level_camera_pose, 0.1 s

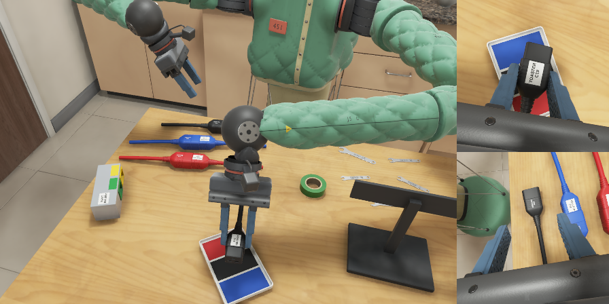R -92 499 825, 51 86 -6, -12 0 -99, 59. L 15 568 389, -8 84 -54, -99 0 14, 35. Camera 1517, 0 67 75, 100 0 0
R477625456551586494488500401059 L504642347492584446401500514035

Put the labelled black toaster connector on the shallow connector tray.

R477625457551586494488500401059 L504645345494583445401500512000
